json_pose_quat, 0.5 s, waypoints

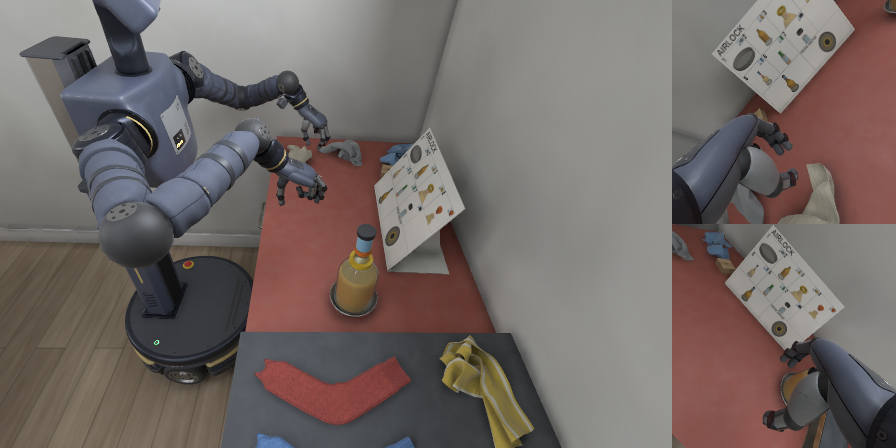R 459 -162 1003, 0 0 -100, 96 29 0, 74, tips 15 2 124, 24 91 126, 7 91 126, -10 40 66, -21 39 59. L 478 260 915, 0 0 -100, -97 26 0, 27, tips 15 -26 124, 24 -67 125, 7 -68 125, -10 -40 66, -21 -39 59. Base. Camera 508 -848 1572, 5 72 -69, 100 0 8
{"right": {"position": [0.459, -0.162, 1.003], "rotation": [0.001, -0.594, -0.804, 0.000], "gripper": 0.074, "thumb": [0.015, 0.002, 0.124], "index": [0.024, 0.091, 0.126], "middle": [0.007, 0.091, 0.126], "ring": [-0.010, 0.040, 0.066], "little": [-0.021, 0.039, 0.059]}, "left": {"position": [0.478, 0.260, 0.915], "rotation": [0.001, 0.609, -0.794, -0.002], "gripper": 0.027, "thumb": [0.015, -0.026, 0.124], "index": [0.024, -0.067, 0.125], "middle": [0.007, -0.068, 0.125], "ring": [-0.010, -0.040, 0.066], "little": [-0.021, -0.039, 0.059]}, "base": [0.000, 0.000, 0.000]}

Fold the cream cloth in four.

{"right": {"position": [0.460, -0.163, 1.003], "little": [-0.021, 0.039, 0.060]}, "left": {"position": [0.483, 0.272, 0.855], "rotation": [0.000, 0.564, -0.825, -0.002], "gripper": 0.029, "thumb": [0.015, -0.024, 0.124], "index": [0.024, -0.068, 0.125], "middle": [0.007, -0.069, 0.125], "ring": [-0.011, -0.040, 0.066], "little": [-0.021, -0.039, 0.060]}}
